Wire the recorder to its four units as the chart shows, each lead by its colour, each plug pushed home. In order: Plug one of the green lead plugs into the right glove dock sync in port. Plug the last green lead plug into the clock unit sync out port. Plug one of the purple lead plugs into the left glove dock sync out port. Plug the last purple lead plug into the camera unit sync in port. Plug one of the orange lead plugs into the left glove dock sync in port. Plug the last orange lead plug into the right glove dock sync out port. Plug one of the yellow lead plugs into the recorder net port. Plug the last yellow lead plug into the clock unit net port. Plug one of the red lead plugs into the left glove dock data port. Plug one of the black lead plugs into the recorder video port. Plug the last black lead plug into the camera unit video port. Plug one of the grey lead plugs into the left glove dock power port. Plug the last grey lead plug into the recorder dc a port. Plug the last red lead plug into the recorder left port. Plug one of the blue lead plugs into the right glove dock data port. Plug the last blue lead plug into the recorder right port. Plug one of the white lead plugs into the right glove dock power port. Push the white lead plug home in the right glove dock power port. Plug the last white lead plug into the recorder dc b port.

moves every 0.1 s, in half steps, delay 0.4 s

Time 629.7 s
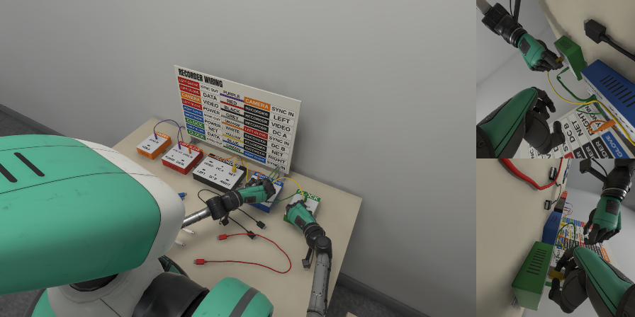C545 R552712403538540583413487547004t515534606i518559609m506545563r490543556l478542551e527676277 L517692418537507593407500537009t518470606i518435608m506457574r490460566l479461560e402683345

hold
R500508500
hold
R500512500
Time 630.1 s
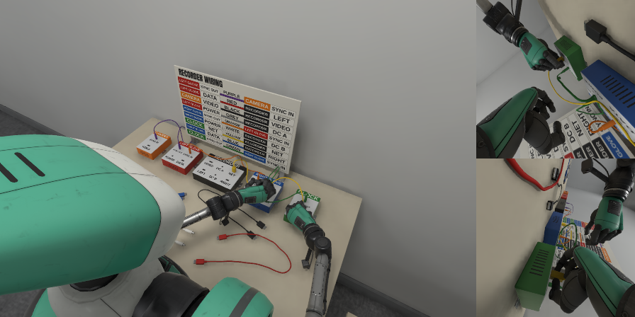C545 R552713403538540583413487547003t515534606i518559609m506545563r490543556l478542551e527677277 L517692418537507593407500537009t518470606i518435608m506457574r490460566l479461560e402683345

R500516500t507518490
hold
hold
hold
R500508500t504509496i502490495 L481484515490500504500
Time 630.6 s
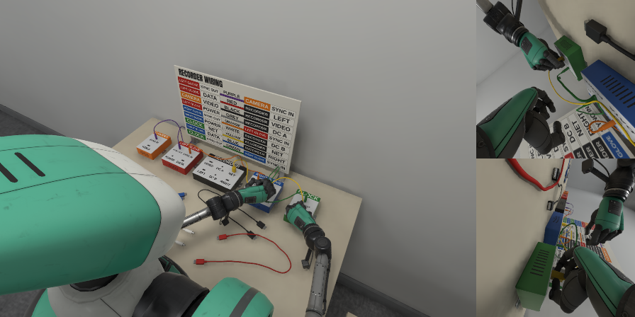C545 R552713403538540583413487547003t515534606i518559609m506545563r490543556l478542551e526677277 L517692418537507593407500537009t518470606i518435608m506457574r490460566l479461560e402683345

R500500500t499500500i500499500 L463470524480500507500
R498500500t500499500i500501500 L467476523484500507500
R498496498t499498501i499502500 L486492509
R493478486500502500500t500497500i499503500 L500498500498500500500
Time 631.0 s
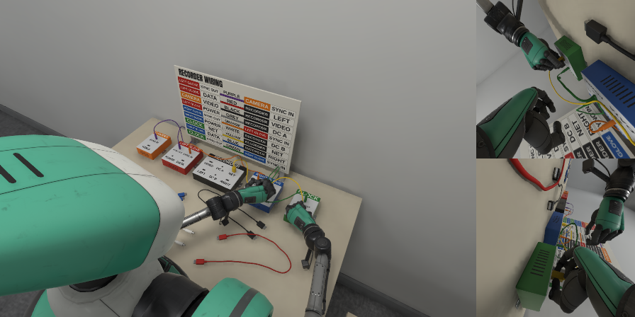C545 R552713403538540583413487547003t515534606i518559609m506545563r490543556l478542551e526677277 L516692418537508593407500537009t518470606i518435608m506457574r490460566l479461560e400682347

R485460473496506498500t500497500i499503500
R481446469492514498500t501493500i499507499m500499504r500499504l500500502 L500498498
R481440475490518502500t502496500i500505499m500500506l500499503
R481438479488520503500m500500506r500498507l501498506
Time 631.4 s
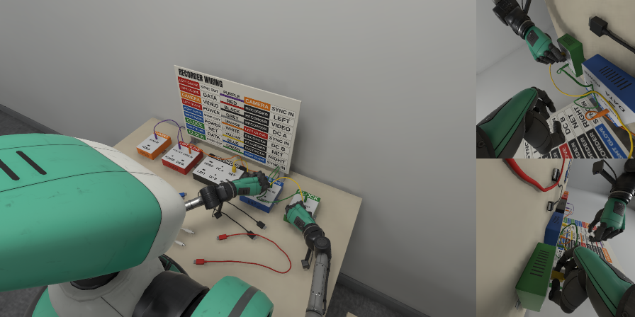C545 R552712403538541583413487547006t515532607i518561609m506545563r490543556l478542551e527677275 L511689421536517592407500537009t518470606i518435608m506457574r490460566l479461560e394679355

R481438479484522507500m500500506
R479436467473524515500m500499505r500500503l500500503
R480434455461526522500t501500500m500499504r500500502l500500502e460526510
R478440447455524528500r500500502l500500502e479514523
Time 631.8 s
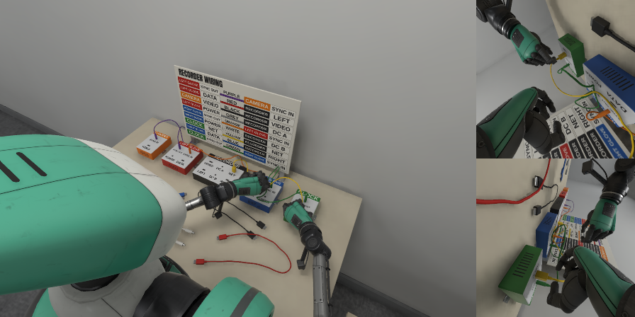C545 R549702397546545576418491556015t516526606i517567608m506544568r490542559l478541553e534672265 L511688421536517592407500537009t518470606i518435608m506457574r490460566l479461560e394679355

R474450445454520534500r500499503
R474456447456516536500
R476462455461514532500
R485478473475508519500
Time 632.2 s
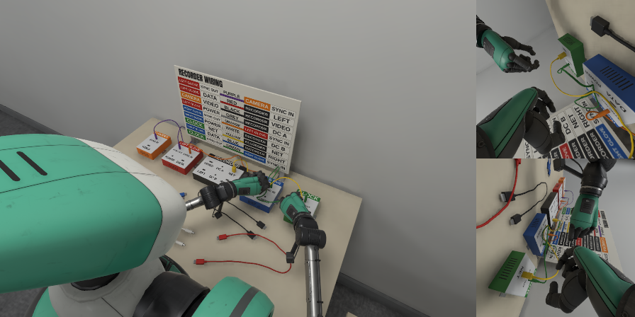C545 R544690389551565557429495570014t517526606i518567608m506544573r490541564l478540558e528676266 L511688421536517592407500537009t518470606i518435608m506457574r490460566l479461560e394679355

hold
hold
R462516506487510519500t500499500i500501500 L463498520482500507500
R424532509474520537500i499502500 L428498541463500514500e424442589
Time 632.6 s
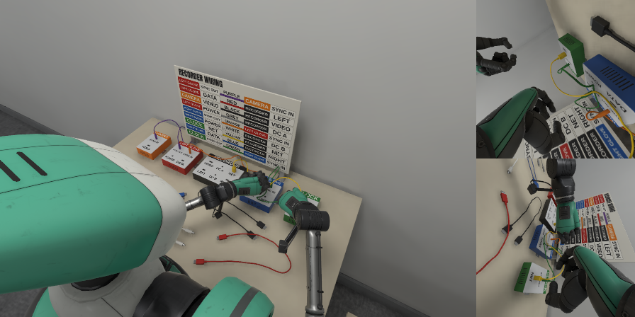C545 R539683379540585533437499578014t517526606i518567608m506544574r490540566l478540559e530675271 L511688421536517592407500537009t518470606i518435608m506457574r490460566l479461560e394679355

R399540514468524547500t500498500 L414496550457500516500e418424597
R399540512468524547500 L428500541461502512500e435428573
R403540510472524549500 L457498524476500509500
R406544508476524549500e449516522 L484498507
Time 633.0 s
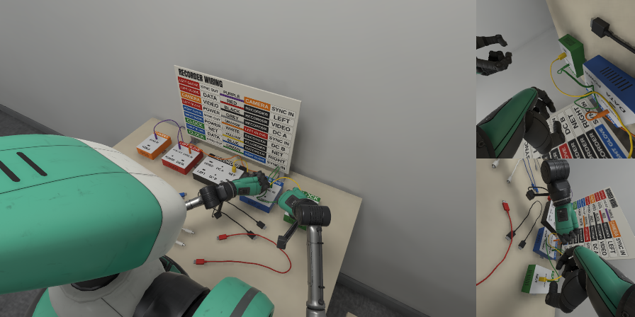C545 R536683378534590526440500580014t517526606i518567608m506544574r490540566l478540559e529675273 L510689422536521591407500537009t518470606i518435608m506457574r490460566l479461560e392678358

R404550508478524551500e474510505
R406554508480524551500e486508493
R414568508482524547500e489506483
R422582507486520541500e487508479
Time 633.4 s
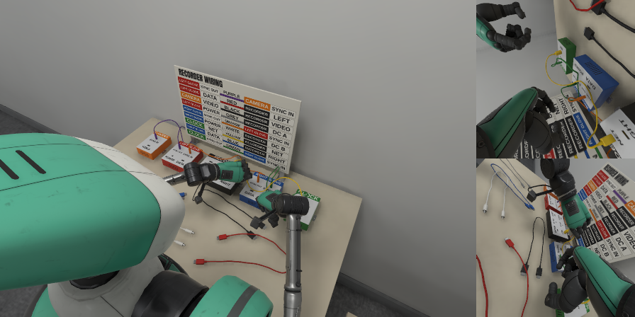C545 R515692380504600502455500590017t517524606i517569608m506544574r490540566l478540559e519679283 L495689431533546583407500537009t518470606i518435608m506457574r490460566l479461560e379665373

R442588503493514532500e493506478
R464582500497510522500e489506483
R486550499500506510500
R496520500
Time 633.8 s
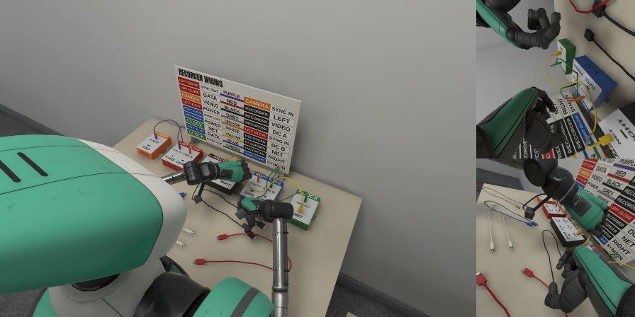C545 R492706382465593489473501596017t517524606i517569608m506544574r490540566l478540559e514681282 L495689430532547582407500536009t518470606i518435608m506457574r490460566l479461560e379664373

hold
hold
hold
hold
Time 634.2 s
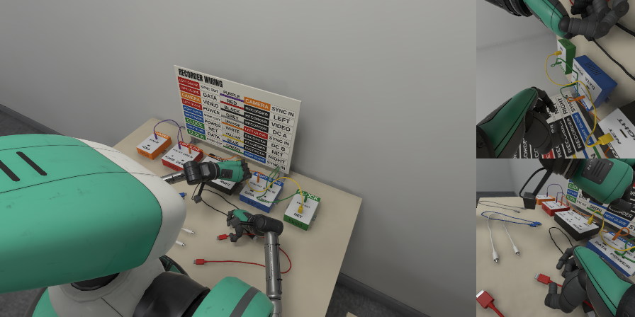C545 R485719382453587489478501598017t517524606i517569608m506544574r490540566l478540559e512682280 L495689430532547582407500536009t518470606i518435608m506457574r490460566l479461560e379664373

R502498500 L502500500
hold
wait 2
R486520495
R470538493e496504492
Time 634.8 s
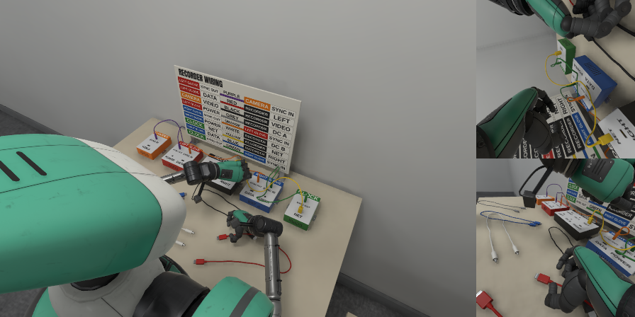C545 R485719382453588490479500598017t517524606i517569608m506544574r490540566l478540559e512682280 L495690430532547582407500536009t518470606i518435608m506457574r490460566l479461560e379665373

R468542491e506500492
R480532495e508498496
R490524498
R496520498
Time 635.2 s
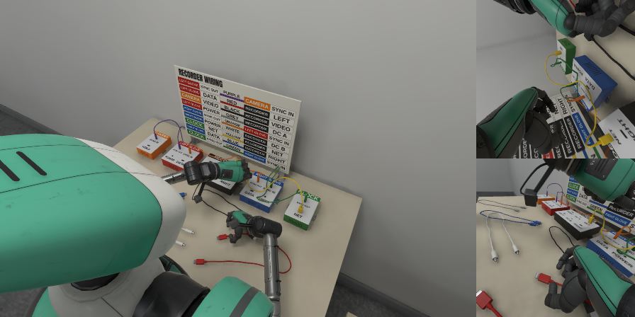C545 R482723382453588490479500598017t517524606i517569608m506544574r490540566l478540559e512682279 L495690430532547582407500536009t518470606i518435608m506457574r490460566l479461560e379665373

L500500498
hold
hold
hold
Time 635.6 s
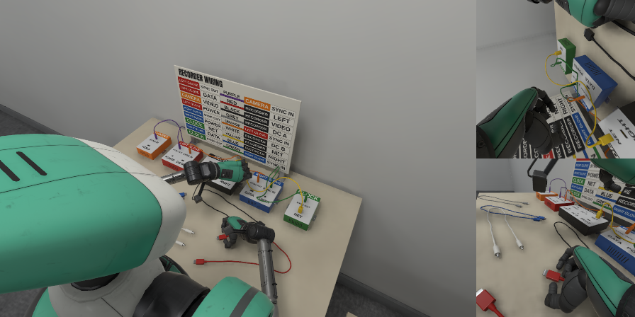C545 R480728381453588490479500598017t517524606i517569608m506544574r490540566l478540559e512682279 L495690430532547582407500536009t518470606i518435608m506457574r490460566l479461560e379665373

Rt500505500i501495500
hold
Ri501495500
Ri500495500
Rt499502500i500495500
Ri500495500
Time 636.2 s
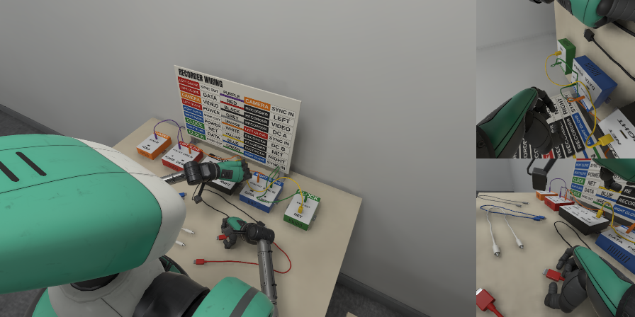C545 R480728381453588490479500598016t518525606i517568608m506544574r490540566l478540559e512682279 L495690430532547582407500536009t518470606i518435608m506457574r490460566l479461560e379665373

R500500498t499503500i500495500
R500494498t499500500i500499500
R500486500t500503499i501497498r500500499
R500476500t501506498i501494497m500500497r500500497l500500498
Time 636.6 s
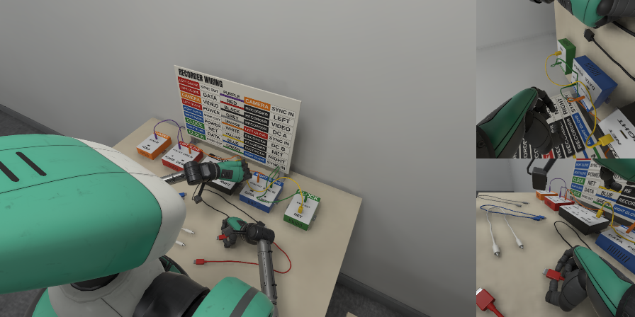C545 R480728381453588490479500598008t518529606i518561608m506543574r490540566l478540559e512682279 L495690430532547582407500536009t518470606i518435608m506457574r490460566l479461560e379665373

R502470500t501504499i501496498l501500497
R500466500m500500497r500500497
R500472500m500500497r500500497l501501498
Rm500500497r500500497l500500498
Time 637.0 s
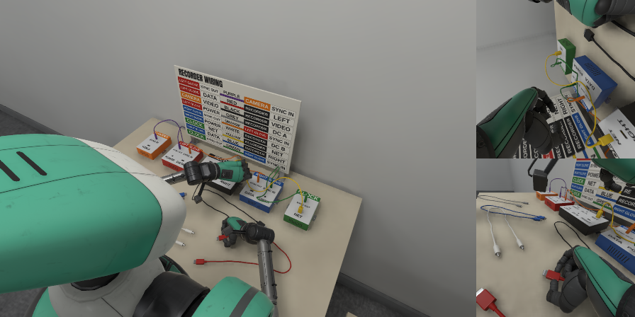C545 R480727381453588490479500598006t517531606i518559608m506543574r490540566l478540559e513682278 L495690430532547582407500536009t518470606i518435608m506457574r490460566l479461560e379665373

R500496500
Rm500500497r500501498l500500498
hold
hold
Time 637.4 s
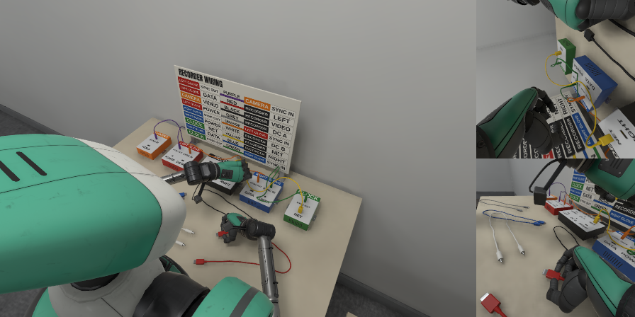C545 R480721381453588490479500598005t518532607i518560608m506544570r490540562l479540556e514682278 L495690430532547582407500536009t518470606i518435608m506457574r490460566l479461560e379665373

hold
R498500500
hold
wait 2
R500468500
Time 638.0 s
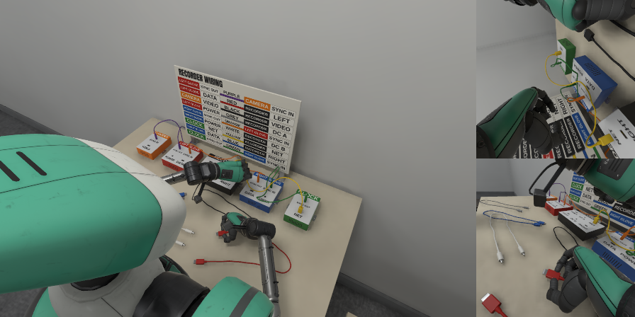C545 R480721381453588490479500598005t518532607i518560608m506544566r490541559l479540553e514682279 L495690430532547582407500536009t518470606i518435608m506457574r490460566l479461560e379665373

R500436500
R502420500r499501499
R500426498t500503498i501495498m500501499l500501499
R500452500t500504498i501494497m500501498r500501498
Ri501493497r500501498l500501498
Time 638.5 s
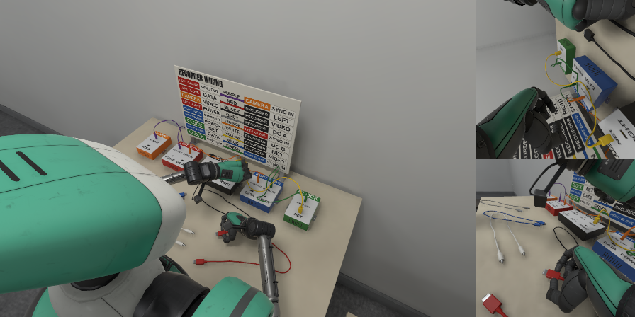C545 R479719381453588490479500598005t518532607i518560608m506544566r490541559l479540553e514682279 L495690430532547582407500536009t518470606i518435608m506457574r490460566l479461560e379665373

R500498500i501494497m500501498r500501498
Rt499502499i500496498m500500499
Rm500500501r500500501l500500501
B500504500
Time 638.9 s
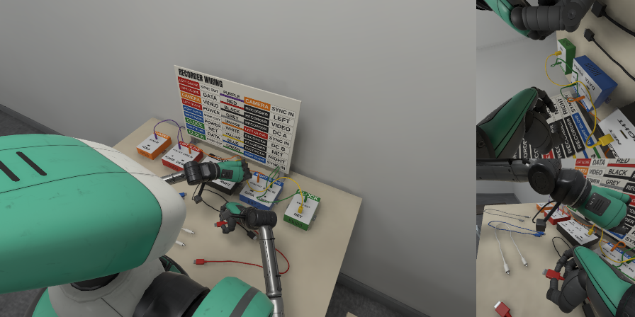C545 R479705381453588490479500598005t518532606i519560608m506545565r490542558l478541553e516681280 L495690430532547582407500536009t518470606i518435608m506457574r490460566l479461560e379665373

B500512500
B500522500
B500531500
B500539500
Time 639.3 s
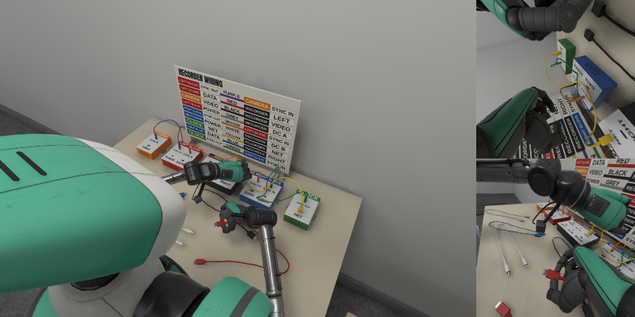C545 R479705381453588490479500598005t518532607i518560608m506545564r490543557l478541552e516681280 L495690430532547582407500536009t518470606i518435608m506457574r490460566l479461560e379665373

B500546500
B499552500
B499556499
B500558499
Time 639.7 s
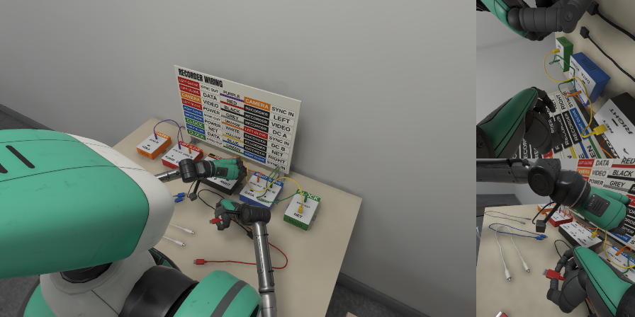C545 R473705384453588490479500598005t518532607i518560608m506545565r490542558l478541553e509681284 L489689434532547582407500536009t518470606i518435608m506457574r490460566l479461560e372665377

B500560500
B500560500
B500558500
B500554500
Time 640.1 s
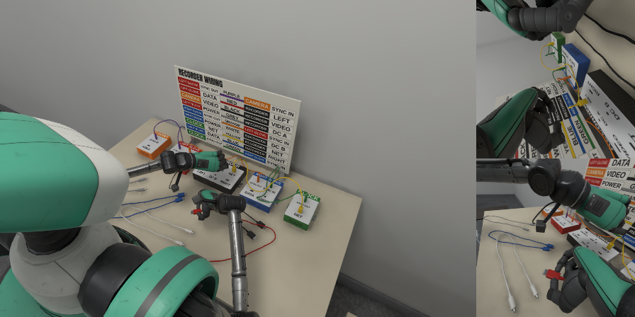C545 R455705395453588490479500598005t518532607i518560608m506545565r490542558l478541553e491681294 L471690444532547582407500537009t518470606i518435608m506457574r490460566l479461560e354665387

B499549500
B499543500
B500535500
B500527500
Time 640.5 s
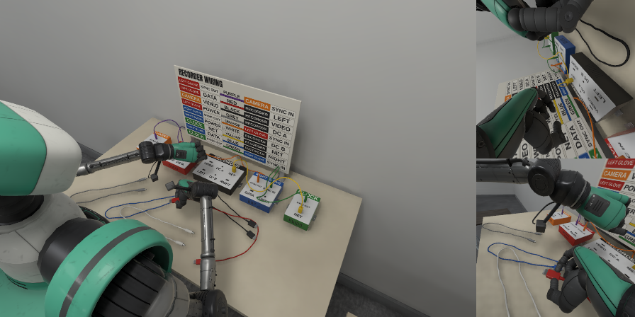C545 R431705408453588490479500598005t518532607i518560608m506545565r490542558l478541553e466681309 L447690458532547582407500537009t518470606i518435608m506457574r490460566l479461560e329665402

B500517500
B500508500
hold
hold
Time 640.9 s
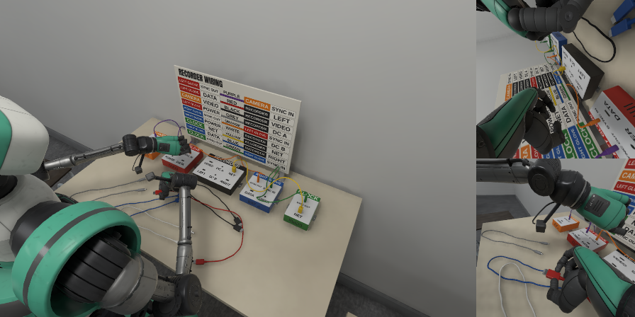C545 R417705416453588490479500598005t518532607i518560608m506545565r490542558l478541553e453681316 L432689466532547582407500537009t518470606i518435608m506457574r490460566l479461560e316665409

hold
hold
hold
hold
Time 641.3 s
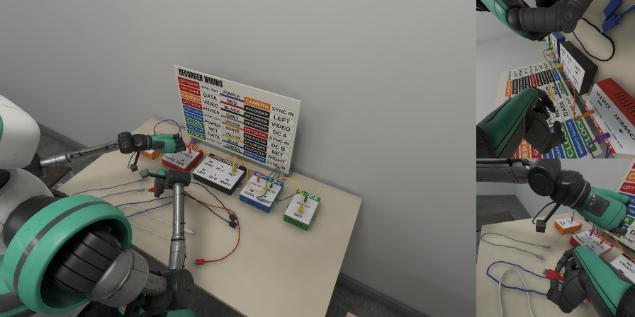C545 R415705418453588490479500598005t518532607i518560608m506545565r490542558l478541553e451681317 L430690467532547582407500537009t518470606i518435608m506457574r490460566l479461560e314665410

hold
R507466522507490480500 L463496518512500497500
R512438547512478458500t500503498i501494497 L426492541524500491500
R511438563518472447500t500504498i501493497m500500499r500500499 L402492554531500487500
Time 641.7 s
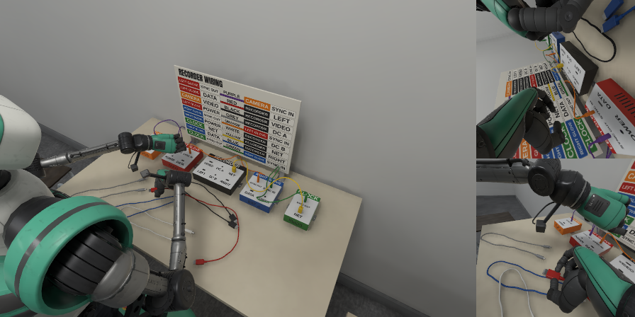C545 R414705418453588490479500598005t518532607i518560608m506545565r490542558l478541553e451681317 L430690467532547582407500537009t518470606i518435608m506457574r490460566l479461560e314665410

R511466565520470445500i501494497l501500499 L404494554533500487500
R513482565524470447500i501493497m500500498r500501498 L404498552533500487500
R515490563526470449500t501505497i502492496l500500499 L410506548532500489500
R515494561530470449500t501507496i502491495 L422524541526500491500
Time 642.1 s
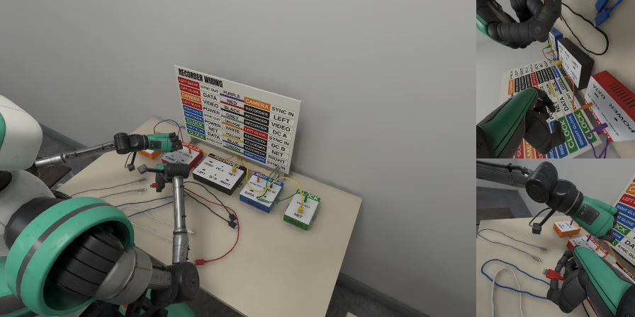C545 R417699422466593491472499596005t518532607i518560608m506545565r490542558l478541553e454678324 L424689471533540586407500536009t518470606i518435608m506457574r490460566l479461560e308663409

R515496561532470451500t501508496i502490495 L441538531520500493500
R515498561536472454500t500509495i502489494 L467530519512500497500
R515498561538472456500t500510495i502488494
R515498561542470458500
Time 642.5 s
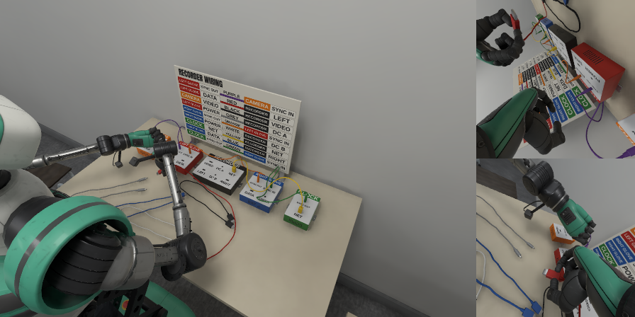C545 R422694438508600505450500587005t518532607i518560608m506545563r490543556l478541551e458670341 L403688483537515592407500537009t518470606i518435608m506457574r490460566l479461560e294662402

R515500561544470460500 L500500498500498500500
R515502559546470462500
R515500559548470464500 L500500500
R515502559549470468500
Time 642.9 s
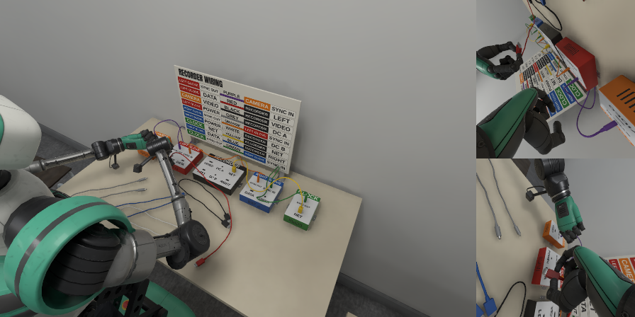C545 R426693450534590528435500576005t519532607i519560608m506545563r490543556l478541551e459667344 L397692487538507592407500538009t518470606i518435608m506457574r490460566l479461560e295663400

R516506555547472472500
R511506534531482483500
R503502512
R500498500504498500500t500508495i501490494
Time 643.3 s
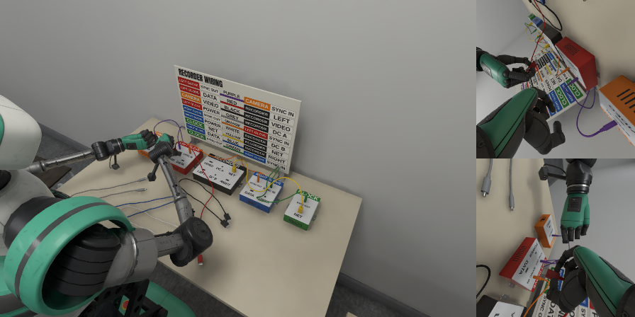C545 R430692465547560565419500559005t518532607i519559609m506545563r490543556l478541551e461665344 L397692486537507593407500537009t518470606i518435608m506457574r490460566l479461560e295664399

R500500498t500505497i500493496l500501499
Rt500504498i500494497
hold
Rl501500500
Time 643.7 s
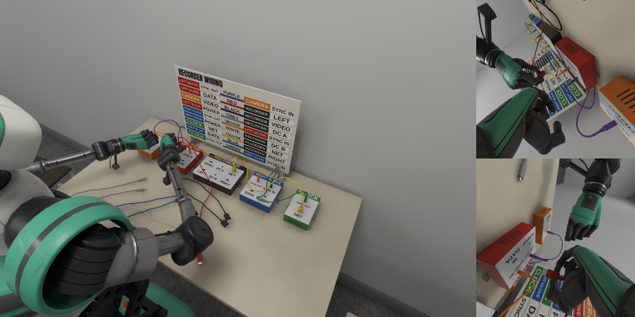C545 R432692472545543578413500550005t518532607i519559609m506545563r490543556l478541551e461665345 L397692486537507593407500537009t518470606i518435608m506457574r490460566l479461560e295664399

R500500502 L498498502
hold
hold
hold
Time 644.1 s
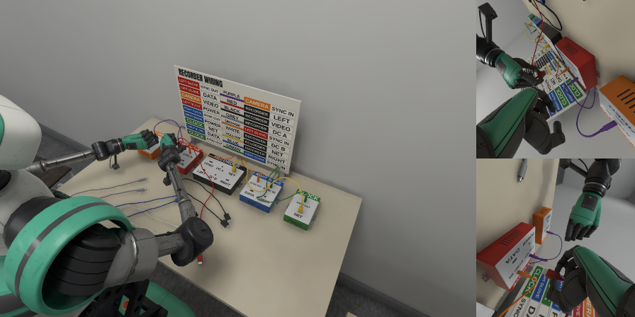C545 R432692472545542579413500549005t518532607i518560609m506545563r490543556l478542551e461665344 L397692486537507593407500537009t518470606i518435608m506457574r490460566l479461560e295664399

R500534500494500498500
R500566498490500496500
R500572498492500496500
R498556500494498496500t500505497i502493496
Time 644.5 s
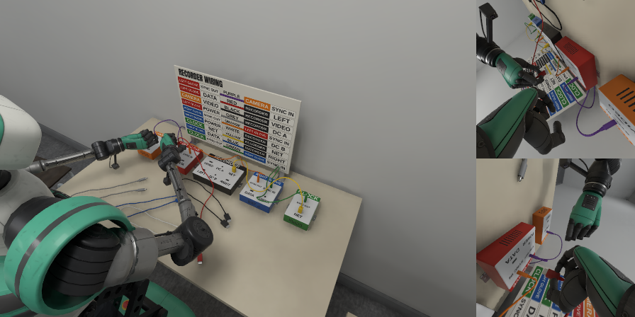C545 R432692472545542579413500549005t518532607i518560609m506545563r490543556l478542551e461665345 L397692487537507593407500537009t518470606i518435608m506457574r490460566l479461560e295664399

R500540500496500496500t499504498i501494497
R500524500
hold
Rt500504498
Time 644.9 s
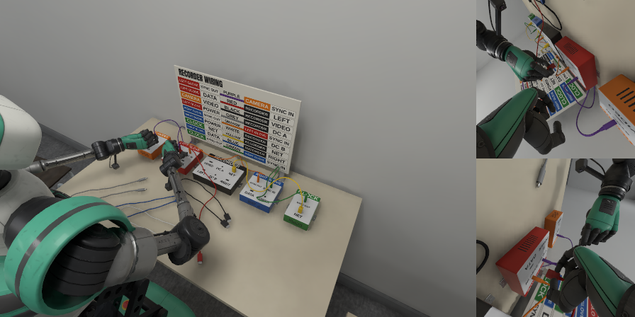C545 R432705472546545577413505549005t518532607i518560609m506545563r490543556l478542551e458666346 L397692487537507593407500537009t518470606i518435608m506457574r490460566l479461560e295664399

R500498500
hold
hold
R500500498500498502500
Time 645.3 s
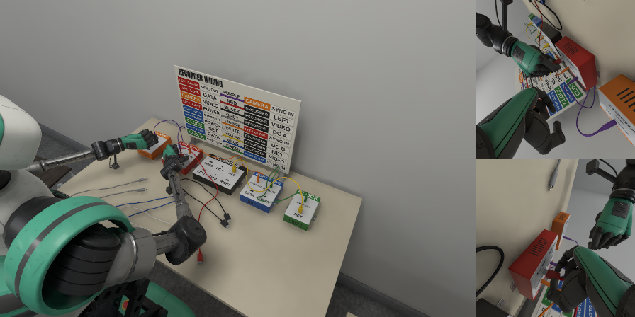C545 R432708472546545576413506549005t518532607i518560609m506545563r490543556l478542551e456667346 L397692487537507593407500537009t518470606i518435608m506457574r490460566l479461560e295664399

R500502498500498504500
R502504498500500504500
R500506500
R500508500
R500508500
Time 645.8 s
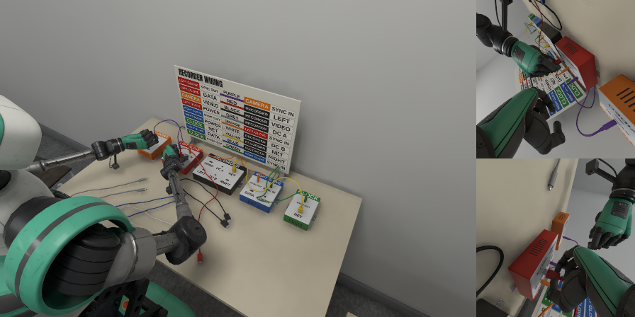C545 R432708472546545576413506549005t518532607i518560609m506545563r490543556l478542551e457667346 L397692487537507593407500537009t518470606i518435608m506457574r490460566l479461560e295664399

R500508498
Ri501493496
Rt501505497i502492495
Rt501507497i502491495
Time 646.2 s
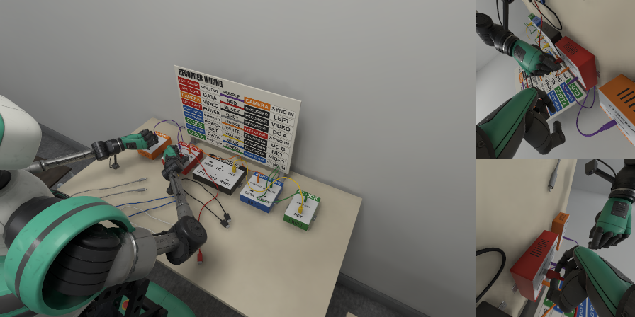C545 R432709472545546576413504549005t518532607i518560609m506545563r490543556l478542551e457667346 L397692487537507593407500537009t518470606i518435608m506457574r490460566l479461560e295664399

R502504500500500502500t501509495i502489493
R504504500504500506500t502515492i503484490
R506506500506500508500t502517491i504482489
R504510500504500506500
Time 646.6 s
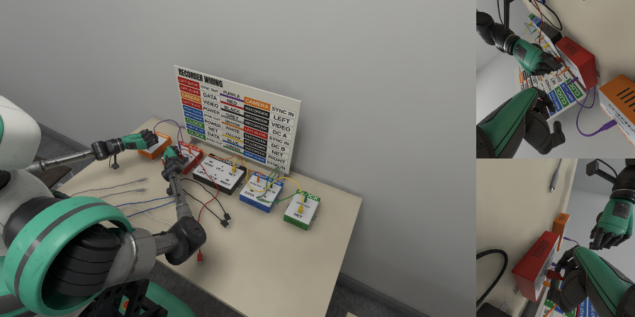C545 R432710472545546576413504549005t517532607i518560608m506545563r490543556l478542551e456667346 L397692487537507593407500537009t518470606i518435608m506457574r490460566l479461560e295664399

R502514498i504481488
R502518498t502518490
R502520500
R504522498
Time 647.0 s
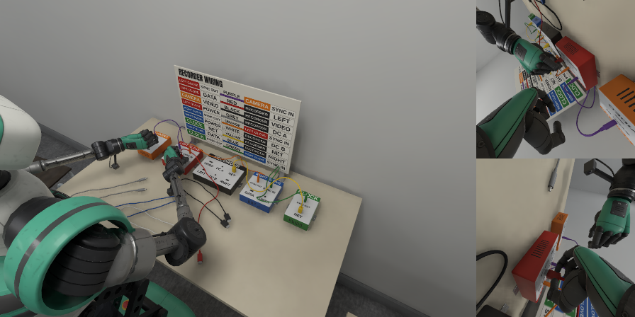C545 R432710472543546578413500549005t518532607i518560608m506545563r490543556l478542551e456667345 L397692487537507593407500537009t518470606i518435608m506457574r490460566l479461560e295664399

R502522498
R502520498
hold
hold
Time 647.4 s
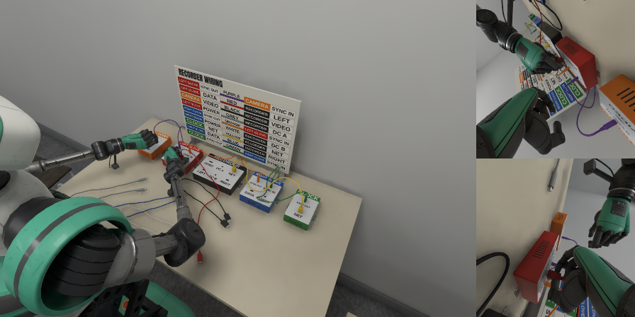C545 R432711472543546578413498549005t515532606i518560609m506545563r490543556l478542551e455668345 L396692486537507593407500537009t518470606i518435608m506457574r490460566l479461560e295664399

hold
Rt506517491
hold
hold
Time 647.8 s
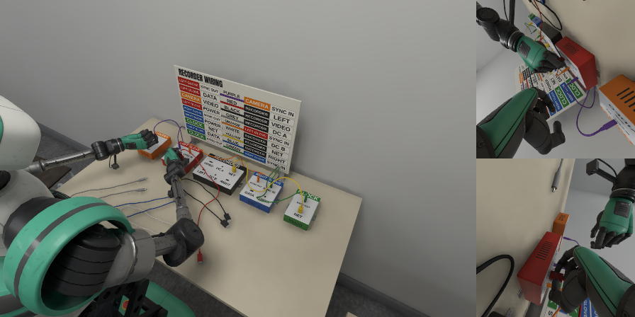C545 R432713472543546578413499549005t515533606i518560609m506545563r490543556l478542551e455668345 L396692487537507593407500537009t518470606i518435608m506457574r490460566l479461560e295664399

hold
hold
hold
hold
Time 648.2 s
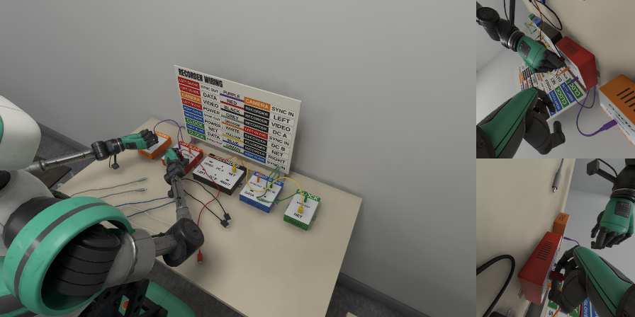C545 R432713472543546578413499549005t516533606i518560609m506545563r490543556l478542551e455668345 L397692487537507593407500537009t518470606i518435608m506457574r490460566l479461560e295664399

R500504500t503513494i503486492 L474490503490500504500
R498500500t501505498i501495498 L452482504480500507500
R498498502t500499500i500501500 L458484504484500505500
R496496498t500498500 L484494501492500502500
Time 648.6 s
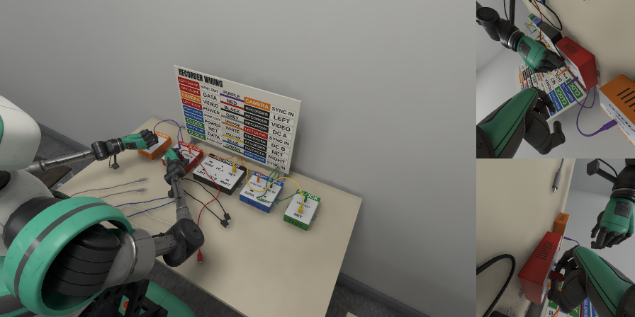C545 R432713472543546578413499549005t517533606i518560608m506545563r490543556l478542551e455668345 L397692487537507593407500537009t518470606i518435608m506457574r490460566l479461560e295664399

R493480486500502502500t500497501i500502500 L498500500
R485458473498508502500t500497501i500502500
R479428465492520504500t500495500i499507500m500500502r500499501l500499501
R478408461486534507500t500496500i499507499m500499506r500500503
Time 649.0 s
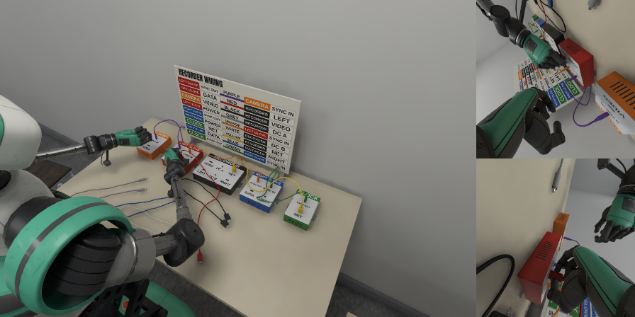C545 R432713472543546578413499549006t517532607i518560609m506545563r490543556l478542551e455668345 L390690487536517592407500537009t518470606i518435608m506457574r490460566l479461560e287655402

R478406457477538517500t500498499r500499504l501498505
R478418451469536525500m500500506r500497505l500499503
R474434449463528532500m500500506r500498506l501498506e491492522
R470446445460522536500l500499504e513478531
